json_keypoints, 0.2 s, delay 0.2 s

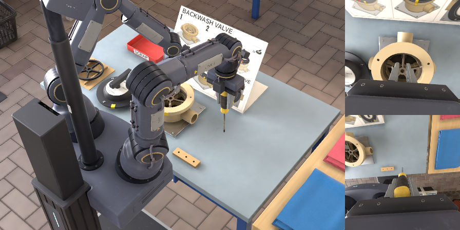R 315 -305 345, -1 0 -100, 0 -100 0, 29. L 445 29 109, 0 0 -100, -1 -100 0, 18. Base. Camera -645 -980 1540, 50 47 -73, 65 -76 -5
{"right": {"points": [315.5, -305.3, 464.9, 314.7, -280.8, 344.9, 314.9, -329.7, 344.8]}, "left": {"points": [445.0, 28.3, 228.7, 444.4, 9.7, 108.7, 444.6, 47.4, 108.7]}, "base": [0.0, 0.0, 0.000]}

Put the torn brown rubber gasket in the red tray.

{"right": {"points": [315.3, -305.2, 465.2, 314.6, -295.1, 345.2, 314.7, -315.1, 345.2]}, "left": {"points": [444.5, 28.2, 204.9, 444.2, 9.3, 84.9, 444.4, 47.1, 84.9]}, "base": [0.0, 0.1, 0.001]}
